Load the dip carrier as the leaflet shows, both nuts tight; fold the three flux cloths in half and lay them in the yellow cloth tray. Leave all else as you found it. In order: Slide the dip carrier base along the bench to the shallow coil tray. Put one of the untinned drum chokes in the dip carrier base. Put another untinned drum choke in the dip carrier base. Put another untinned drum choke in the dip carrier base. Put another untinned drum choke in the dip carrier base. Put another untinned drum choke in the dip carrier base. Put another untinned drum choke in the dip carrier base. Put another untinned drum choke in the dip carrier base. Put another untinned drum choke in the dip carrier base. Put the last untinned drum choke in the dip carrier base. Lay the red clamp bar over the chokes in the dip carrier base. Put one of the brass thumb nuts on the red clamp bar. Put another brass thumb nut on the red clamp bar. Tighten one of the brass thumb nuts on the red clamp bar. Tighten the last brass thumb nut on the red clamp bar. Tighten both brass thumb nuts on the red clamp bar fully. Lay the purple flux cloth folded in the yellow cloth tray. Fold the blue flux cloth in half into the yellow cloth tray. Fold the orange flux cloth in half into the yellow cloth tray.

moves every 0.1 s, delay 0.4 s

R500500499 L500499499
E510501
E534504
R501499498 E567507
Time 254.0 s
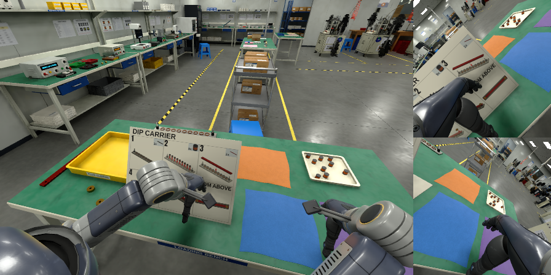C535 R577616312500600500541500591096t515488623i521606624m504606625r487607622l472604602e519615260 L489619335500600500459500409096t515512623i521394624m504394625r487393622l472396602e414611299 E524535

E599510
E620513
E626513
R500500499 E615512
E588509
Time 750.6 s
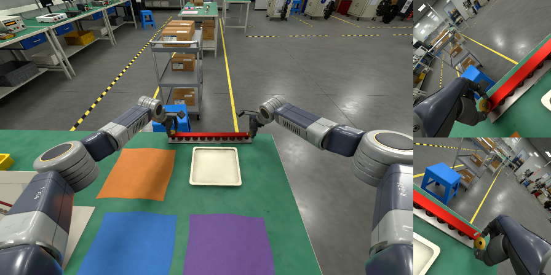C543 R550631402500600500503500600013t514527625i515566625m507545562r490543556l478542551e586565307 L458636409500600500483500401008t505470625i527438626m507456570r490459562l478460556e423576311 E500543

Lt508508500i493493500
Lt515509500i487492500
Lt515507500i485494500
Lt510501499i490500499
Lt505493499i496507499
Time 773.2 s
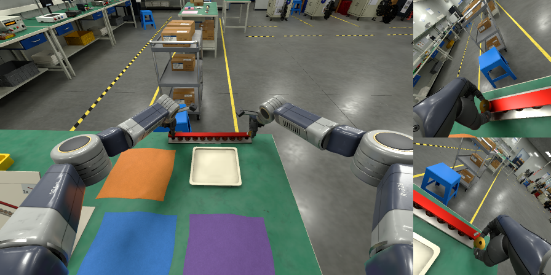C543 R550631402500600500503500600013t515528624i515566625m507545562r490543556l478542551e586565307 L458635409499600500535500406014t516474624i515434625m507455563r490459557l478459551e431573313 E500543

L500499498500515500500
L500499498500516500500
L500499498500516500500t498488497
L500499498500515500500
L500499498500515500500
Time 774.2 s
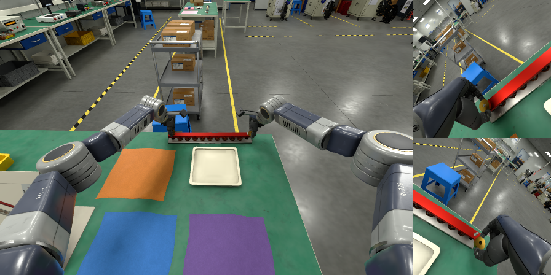C543 R550631402500600500503500600013t515528624i515566625m507545562r490543556l478542551e586565307 L458635409499600499488499401013t518473624i515435625m507455563r490457556l478459551e424577311 E500543

L500499498500502500500t494489497
hold
hold
L500499498500500500500t496495499i501507499
Lt501500500i500501500
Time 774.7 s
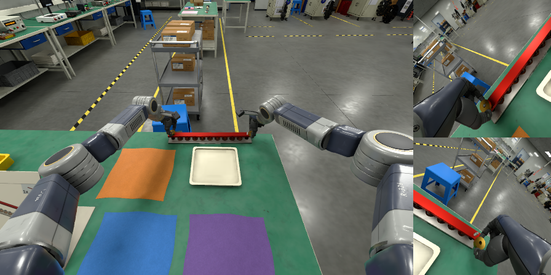C543 R550631402500600500503500600013t515528624i515566625m507545562r490543556l478542551e586565307 L458635409500600500467499406013t519473624i515435625m507455563r490457556l478459551e424578310 E500543

Lt500502500i500499500
Lt500503500i500497500
Lt499504500i500496500
hold
Lt498501500i500497500m500501504r500502504l500500502
Lt497501500i500498500m500501506r500501503l500501503
Lm500500506r500502507l501502506
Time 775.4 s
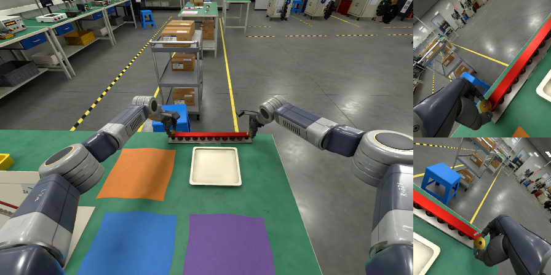C543 R550631402500600500503500600013t515528624i515566625m507545562r490543556l478542551e586565307 L458635409500600499467499406017t520476624i515433626m507455563r490457556l478459551e424578311 E500543

Lt497501500i500499500m500500506r500500504
Lm500500502r500501503l500500503
Lt499500500m499500502r500500502l500500502
Lm499500502r500500502
Lr500500502
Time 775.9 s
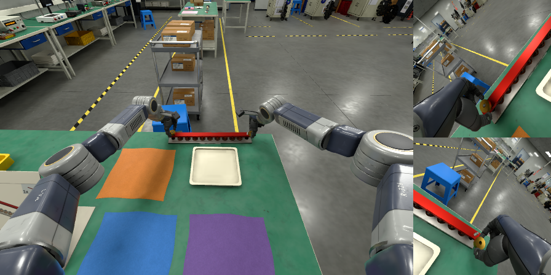C543 R550631402500600500503500600013t515528624i515566625m507545562r490543556l478542551e586565307 L458635409500600499466499406021t517478624i515429626m507456569r490459561l479460556e424578311 E500543

Lm500500502r500500502l500500501
L500499498500495500500m500500502
Rt500510498i501491498 L500499498500486500500
L500499498500479500500
L500499498500477500500
L501499498500477500500
L500498498501477500500
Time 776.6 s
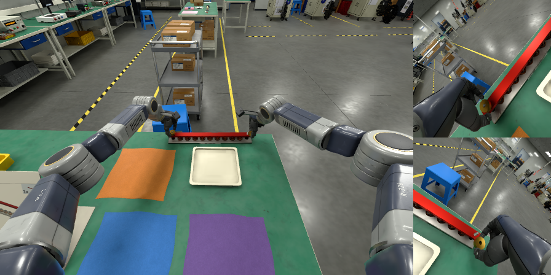C543 R550631402500600500503500600013t515528624i515566625m507545562r490543556l478542551e586565307 L458635409500600499469499405021t515478624i515428626m506456573r490459565l478461559e424578310 E500543

L501498499501482500500
hold
hold
hold
L500499498500500500500
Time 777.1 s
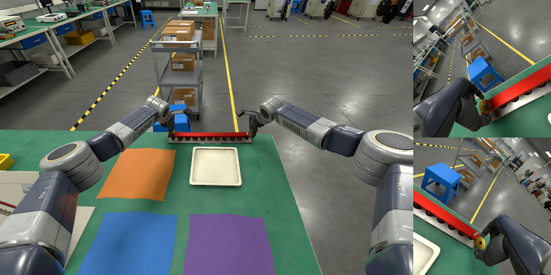C543 R550631402500600500503500600013t514528624i515566625m507545562r490543556l478542551e586565307 L458635409500600500511500401021t515478624i515428626m506457574r490459565l478460559e425577311 E500543

hold
L500499498
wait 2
Lt500495500i500506500
hold
Li500507500
Lt500501500i500507500
Lt500499500i500504499
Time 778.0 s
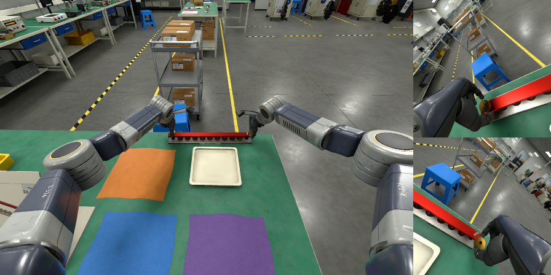C543 R550631402500600500503500600013t514528624i515566625m507545562r490543556l478542551e586565307 L458635409500600500518500402021t515478624i515428626m506457574r490459565l478460559e427576312 E500543

Lt500493499i501508498m500500499r500500499
Lt501488497i502512496m500500497r500500497l501500497
Lt501487497i502513496
Lt501486497i502514496m500500497r500500497
Lm500500497r500500497l501499498
Lm500500497l501499498
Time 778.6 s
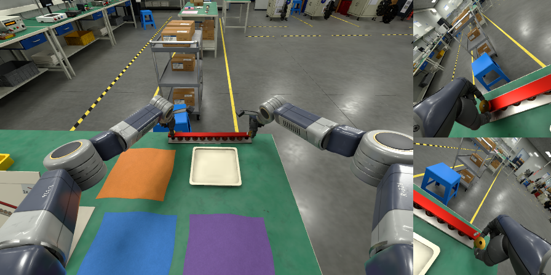C543 R550631402500600500503500600013t514528624i515566625m507545562r490543556l478542551e586565307 L458635409500600500518500402015t515475625i515434626m506456574r490459565l478460559e427576312 E500543

Lt501489498i501512497m500500497r500500497l500500498
Lt501493498i501508498m500500497l500500498
Lt501494498i501507498m500500497r500499498l500500498
Ll500499499
Lt501494499
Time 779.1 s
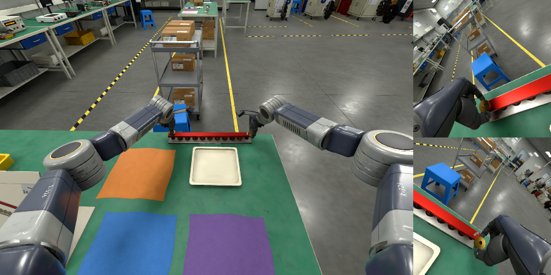C543 R550631402500600500503500600013t514528624i515566625m507545562r490543556l478542551e586565307 L458635409500600500518500402013t515473624i515435626m506456569r490459561l479460555e427576312 E500543

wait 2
L500499498500502500500
L500499498500506500500
L500499498500508500500
L500499498500509500500
L500499498500509500500
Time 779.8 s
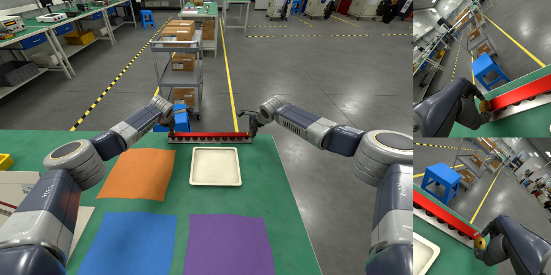C543 R550631402500600500503500600013t514528624i515566625m507545562r490543556l478542551e586565307 L458635409500600500517500402014t515474624i515434625m506456565r490458558l479459553e427576312 E500543

L499499498500509500500
L499499498500509500500
L500499498500509500500
L500499498500509500500t498495499m500500501
L500499498500509500500
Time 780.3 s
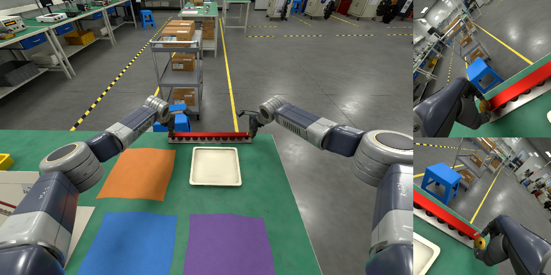C543 R550631402500600500503500600013t514528624i515566625m507545562r490543556l478542551e586565307 L458635409500600499502499400013t516474624i515434625m506456565r490458558l479459553e425577311 E500543

Rt502509498 L500499498500509500500t497494498i501508498
L500499498500509500500
L500499498500509499500t498493498i502510498m500499499
L500499498501510499500t498492498i502511497r499499499l500500499
L500499498501510500500t498490498i502512497m500499498r499499498
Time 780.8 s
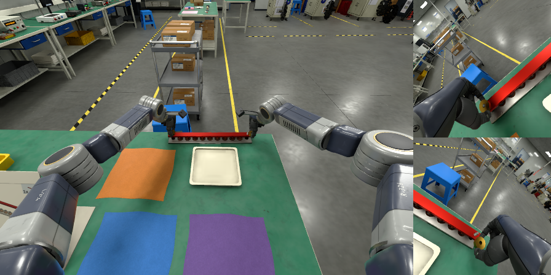C543 R550631402500600500503500600013t514528624i515566625m507545562r490543556l478542551e586565307 L458635409499600499485499401013t516473624i515434625m506456566r490458558l479459553e424578310 E500543

L500499498500507500500t497489497i502513496l500499499
Lt496488497i502515496l500499499
L500499498500501500500m500500499r500499499
hold
hold
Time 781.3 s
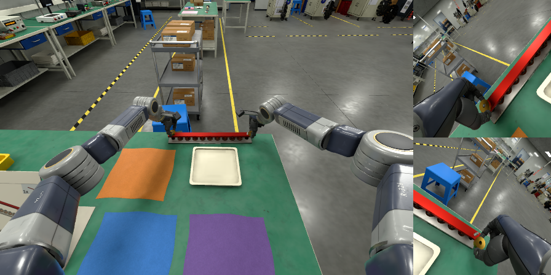C543 R550631402500600500503500600013t515528624i515566625m507545562r490543556l478542551e586565307 L458635409500600500468500405013t517473624i515435625m506455564r490458557l478459552e424580310 E500543

L500499498500500500500t497494498i501507498
Lt500499500i500499500
Lt500501500i500498500
Lt500503500i500497500
Lt499504500i500497500
Lt499504500i500497500
Lt499502500i500496500m500501504r500502503l500501501
Lm500502507r500501504l501502505
Lt498500500i500499500m500502507r500503505l500501503
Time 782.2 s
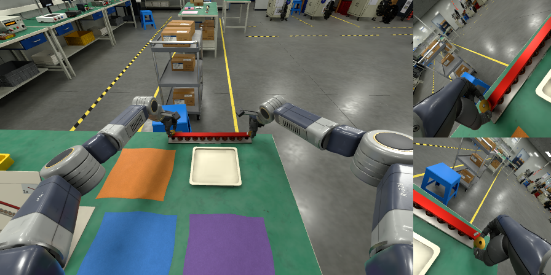C543 R550631402500600500503500600013t515528624i515566625m507545562r490543556l478542551e586565307 L458635409500600500467500406016t518475624i515432626m506455563r490457556l478458551e425580310 E500543

Lm500500506r500501506l501501505
Lm500500502l500500503
Lm500500502r500499503l500500502
Lm500500502r500500502l500500502
hold
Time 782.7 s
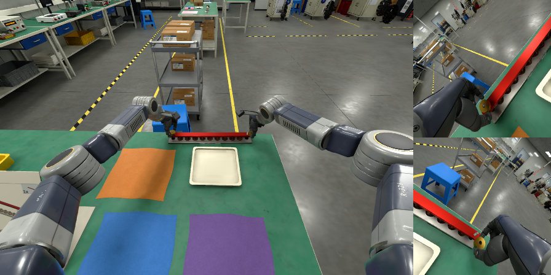C543 R550631402500600500503500600013t515528624i515566625m507545562r490543556l478542551e586565307 L458635409500600500467500406020t516478624i515428626m506457569r490459560l478460555e425580310 E500543

Lm500499502
L500499498500493500500r500500501l501501501
L500499498500481500500
L500499498500473500500
L500499498500470500500
L500499498500469500500
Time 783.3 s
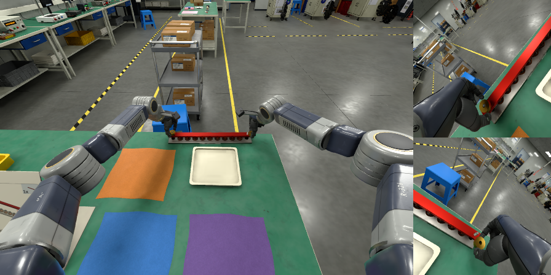C543 R550631402500600500503500600013t515528624i515566625m507545562r490543556l478542551e586565307 L458635409500600500467500406021t515478624i515428626m506457573r490460565l478460559e425580310 E500543

L500499499500469500500
L500499499501476500500
L501499498501489500500
Rt500509498
hold
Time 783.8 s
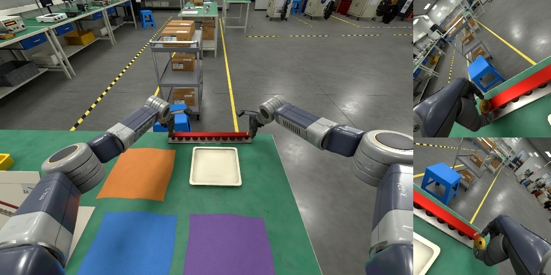C543 R550631402500600500503500600013t515528624i515566625m507545562r490543556l478542551e586565307 L458635409500600499514499401021t515478624i515428626m506457574r490460566l479461560e427578311 E500543

hold
L500499499
hold
hold
hold
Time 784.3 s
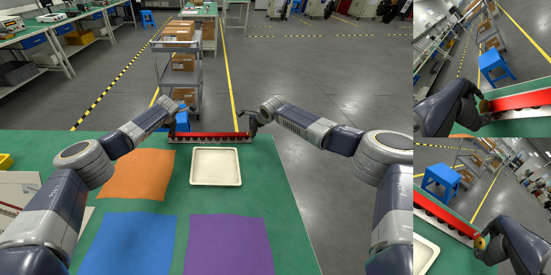C543 R550631402500600500503500600013t515528624i515566625m507545562r490543556l478542551e586565307 L458635409500600500535500406021t515478624i515428626m506457574r490460566l479461560e431577313 E500543

L499499498t500496500i500505500
Li500506500
Lt500496500i500506500
Lt500496500i500506500
Lt500496499i501507498
Lt501485496i503517495m500500497r500500497l500500498
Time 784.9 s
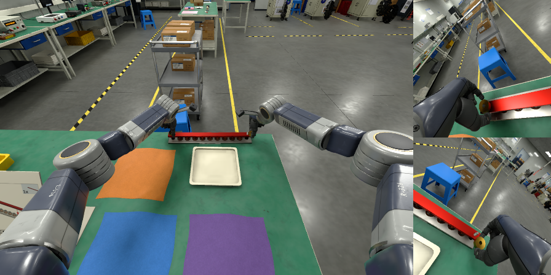C543 R550631402500600500503500600013t515528624i515566625m507545562r490543556l478542551e586565307 L458635409500600500534500406018t515476624i515430626m506457574r490460566l479461560e431577313 E500543

Lt502475492i504526490
Lt502473491i504527489m500500497r500500497l501500497
Lt502473491i505528489m500500497r500500497
Lm500500497r500500497l501499497
Lm500500497r500500497
Lm500500497r500500497l500500498
Lt502477492i500524490m500500497r500499497l500500498
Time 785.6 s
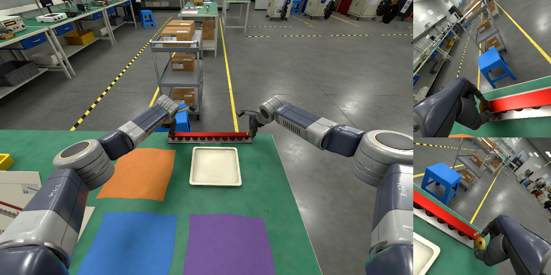C543 R550631402500600500503500600013t515528624i515566625m507545562r490543556l478542551e586565307 L458635409500600500535500406012t516473624i515435625m507456571r490460563l479461557e431577313 E500543

Lt502475491i500525489m500500497l500500498
Lt503474491i501527489m500500497r500499498l500499498
Lr500499498
Lm500499498l500499499
L498499498
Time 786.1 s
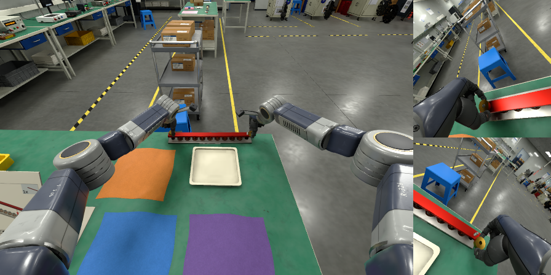C543 R550631402500600500503500600013t515528624i515566625m507545562r490543556l478542551e586565307 L458635409500600500535500406011t515472624i519436626m507456567r490460559l479460554e431577313 E500543

Lr499499499l500499499
hold
L498499498
hold
hold
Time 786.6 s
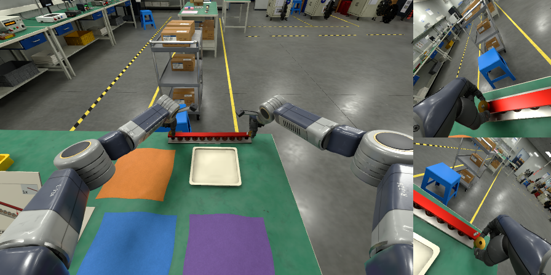C543 R550631402500600500503500600013t515528624i515566625m507545562r490543556l478542551e586565307 L458635409500600500534500406012t514472624i516436625m507455563r490458557l478459551e431577313 E500543

L498499498500502500500
L498499498500506500500
L498499498500508500500
L499499499500510500500
L499499499500510500500
L499499498500510500500t500476492i504523491r500499500
L499499498500510500500t499474491i504524490
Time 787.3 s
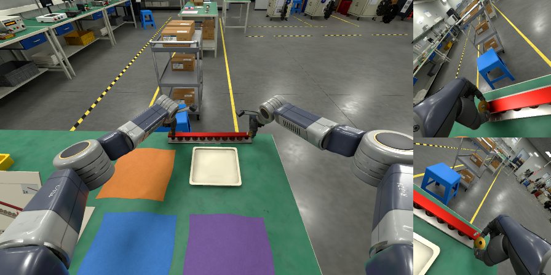C543 R550631402500600500503500600013t515528624i515566625m507545562r490543556l478542551e586565307 L458635409500600500530500405012t515472624i516436625m507455563r490458556l478458551e430577312 E500543

L499499498500510500500t498473490i504526489
L499499498500510500500
L499499498500511500500
L499499498500511500500
L499499498500510500500
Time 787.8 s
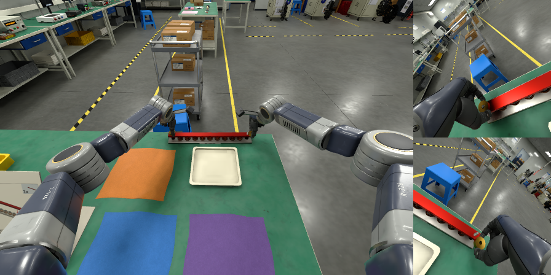C543 R550631402500600500503500600013t515528624i515566625m507545562r490543556l478542551e586565307 L458635409500600500512500401011t518473624i516437625m507455563r490457556l478458551e427578311 E500543

L499499498500510500500t495475491
L498499498500511500500
L499499498500511500500
L499499498500510500500
L499499498500510500500t492475490
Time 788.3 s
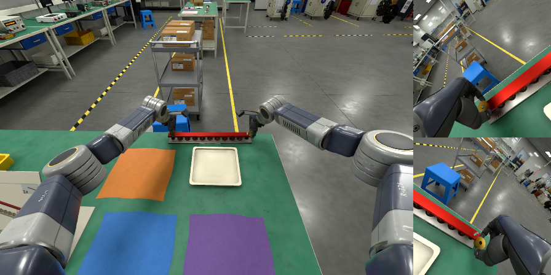C543 R550631402500600500503500600013t515528624i515566625m507545562r490543556l478542551e586565307 L459635409500600499493499400010t520472624i516437625m507455563r490457556l478458551e425580310 E500543

L500499498500511500500
L500499498500509500500
hold
Lt495477491i503518492
L493498500501500500500
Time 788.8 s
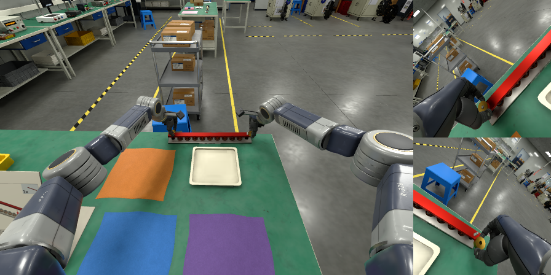C543 R550631402500600500503500600013t515528624i515566625m507545562r490543556l478542551e586565307 L459635409500600499474499403010t520472624i515437625m507455563r490457556l478458551e425581310 E500543

L493498500t501476491i500517492
Li497506497
Lt501479492i497508496
Lt502483494i499507497m500500501l500500501e514514499
Lt501496499i497497501m500501505r500500503e520520498
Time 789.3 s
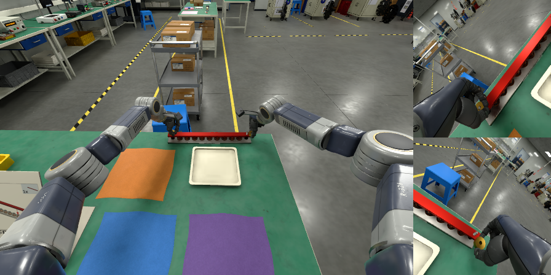C543 R550631403500600500503500600013t515528624i515566625m507545562r490543556l478542551e586565308 L460636408500600499466499406000t516464622i523456619m507455563r490457556l478458551e425581311 E500543

Lt500512502i496482504m500502508r500502504l501502505
Rt502509498 Lt501517502i497476504m500500506r500503508l501503507
Li496475504m500500506l501502506
Li496478503m500500505r500501505l500501504
Li496479502m500500502
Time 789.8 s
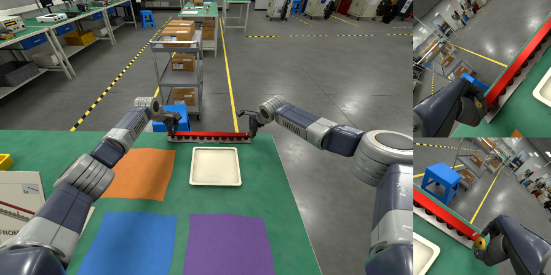C543 R550631403500600500503500600013t515528624i515566625m507545562r490543556l478542551e586565307 L460636409501600500466500406000t514462622i519452621m507456564r490457557l478458551e429587309 E500543

Li496480502m499500501
Li499497500r500500501
Li501506500m500500501
Li502508500
Li501506500
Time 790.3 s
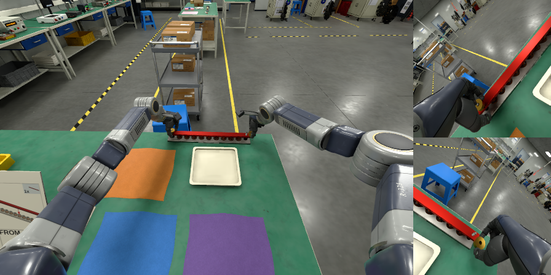C543 R550631403500600500503500600013t515528625i515566625m507545562r490543556l478542551e586565308 L459636409500600500466500406022t515478624i515425625m507457574r490460565l478461559e430587309 E500543

hold
hold
Li500501500
R499499499
R499498500
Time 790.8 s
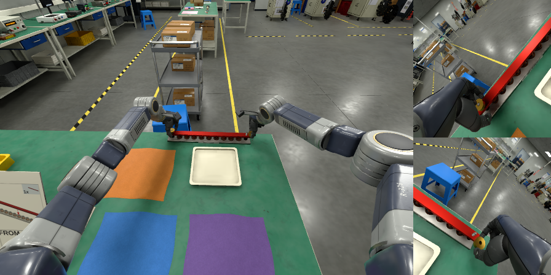C543 R550631402500600500503500600013t515528625i515566625m507545562r490543556l478542551e586565307 L459636409500600500466500406022t515479624i515426625m506457574r490460566l478461559e430587309 E500543

R498498502
R496498504
R495498505
R495498506
R496499506
R495499506t500510498
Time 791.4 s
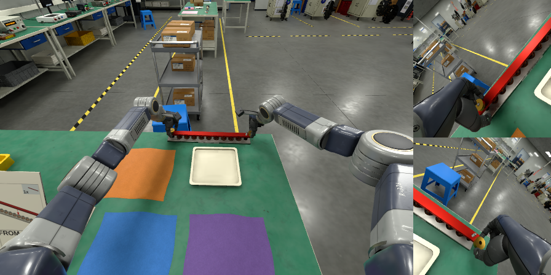C543 R550631403500600500503500600013t515528625i515566625m507545562r490543556l478542551e585565308 L459636409500600500466500406022t515479624i515428625m506457574r490460566l478461559e430587309 E500543

R496499504
R497499502
R499499501
hold
R500499499
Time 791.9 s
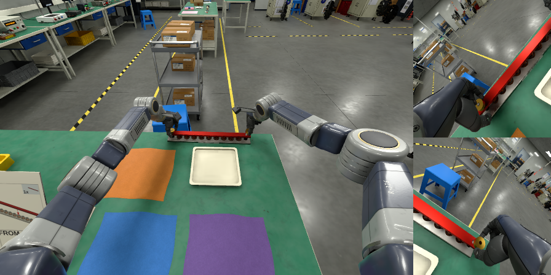C543 R547631407500600500503500600013t515528625i515566625m507545562r490543556l478542551e580566310 L459636409500600500466500406022t515479624i515428625m506457574r490460566l478461559e430587309 E500543

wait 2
R500500498
hold
R500500499
R500501499
hold
